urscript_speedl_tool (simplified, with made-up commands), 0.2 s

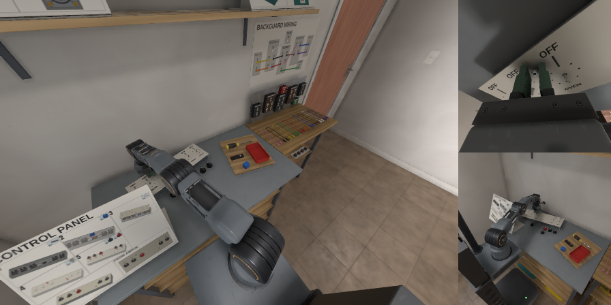R -428 676 514, -1 100 0, 92 1 38, 17. Base. Camera 750, 0 71 71, 100 0 0

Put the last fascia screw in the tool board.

speedl(in_tool([0.000, 0.000, 0.000, -0.01, 0.00, 1.55]), a=5)
rq_move(255)
set_base([0.000, 0.000, 0.00])
